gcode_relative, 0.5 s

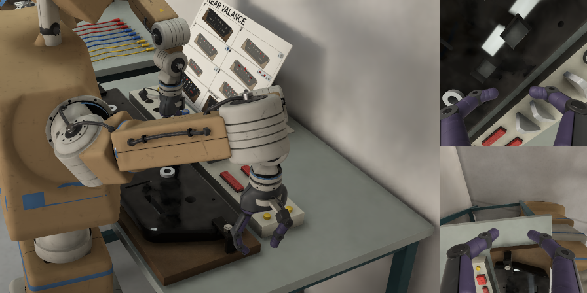R 339 -303 157, 0 0 -100, -100 1 0, 45, tips 0 -32 146, 0 30 146. L 345 268 66, 0 0 -100, 60 80 0, 44, tips 0 30 130, 0 -30 131. Base. Camera -155 -1245 1031, 33 78 -52, 93 -37 4

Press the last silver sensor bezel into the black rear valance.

T1 G91 G1 X0.0 Y0.6 Z0.2 A0.0 B0.0 C0.0 S45.7
T2 G91 G1 X42.4 Y101.6 Z-4.3 A-0.1 B0.1 C0.0 S43.6
